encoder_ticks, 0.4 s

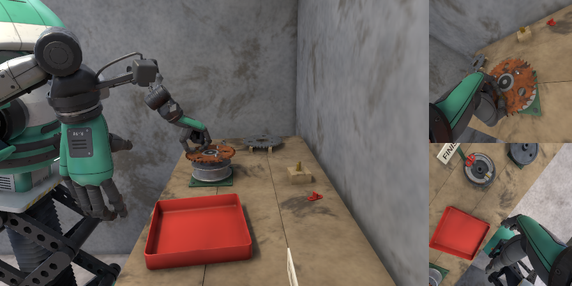R joints 90 77 -56 101 -77 110 -62, 451 -336 1046, 1 74 -67, -1 -67 -74, 96, tips 15 -12 123, 21 106 124, 4 106 125, -13 107 122, -28 104 102. L joints 112 44 -104 120 59 -91 107, 501 135 910, 0 -1 -100, -87 -50 0, 2, tips 18 -34 106, 19 -58 108, 7 -45 63, -10 -42 56, -22 -42 51. Torso joints 201. Base. Camera 654 -776 1249, -10 94 -32, 99 8 -7
3072,2928,1416,3193,1175,3297,1341,96,15,-12,123,21,106,124,4,106,125,-13,107,122,-28,104,102,3320,2546,866,3408,2719,1016,3267,2,18,-34,106,19,-58,108,7,-45,63,-10,-42,56,-22,-42,51,201,0,0,2048

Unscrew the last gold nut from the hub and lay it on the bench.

3072,2926,1416,3190,1174,3298,1340,96,15,-12,123,21,106,124,4,106,125,-13,107,122,-28,104,102,3397,2313,759,3149,3059,839,3789,0,18,-39,103,20,-50,104,7,-44,63,-10,-42,56,-21,-41,52,201,0,0,2048
